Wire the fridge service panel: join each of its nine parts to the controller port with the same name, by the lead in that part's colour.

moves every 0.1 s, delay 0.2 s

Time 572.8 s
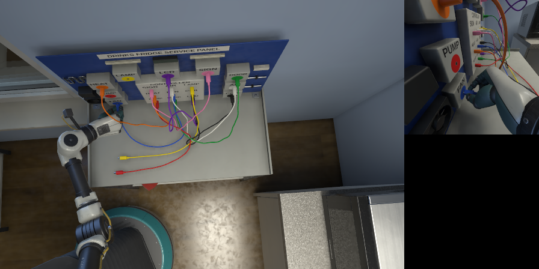C580 R426795329510571569599484502000t514537624i517559626m506545562r490543556l478541551e419771219

Rt502493500i499506499m500500502r500499502l500499502
Rt502493500m500499507r501497503l500499504
Rt501495500i499502499m500499505r500498506l500499503
Rt500499500m500499507r500499504l501499505
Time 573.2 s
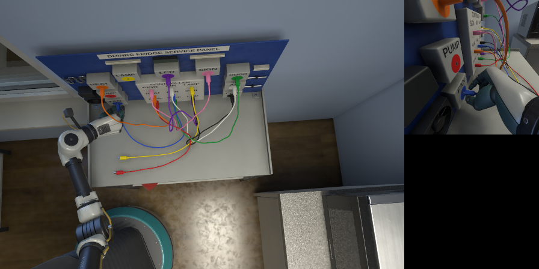C580 R427795329510571569599484501008t514532624i516564626m506545563r490542557l478541552e419770219

R499498498500499500500i500499500m500500505
R500499497500498500500m500500505r500500502l501499504
R500500496499497500500r500500502
R500501495499496500500m500500502r500500502
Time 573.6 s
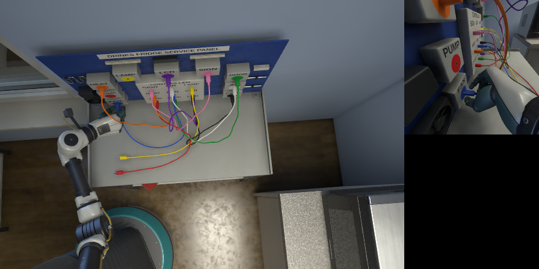C580 R426795329510571569599484502010t515529624i515565625m507543571r490540562l479540557e419770219

R500501496r500500502l500500501
Rr500500502
Rr500500502
hold
